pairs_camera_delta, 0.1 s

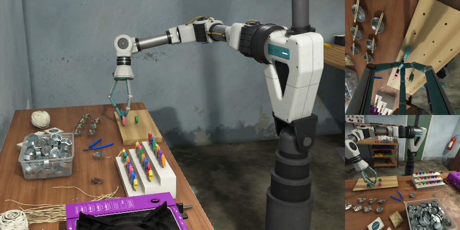R -203 -4 1883, 0 100 -3, 100 0 8, 4, tips 0 -14 199, 4 3 199, -4 3 199. Base. Camera 647, 0 -95 -31

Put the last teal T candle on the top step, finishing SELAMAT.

position x=+1 y=-22 z=-10 grip=-2 thumb thumb_x=+0 thumb_y=+10 thumb_z=-3 index index_x=-12 index_y=-8 index_z=-5 middle middle_x=+12 middle_y=-8 middle_z=-5
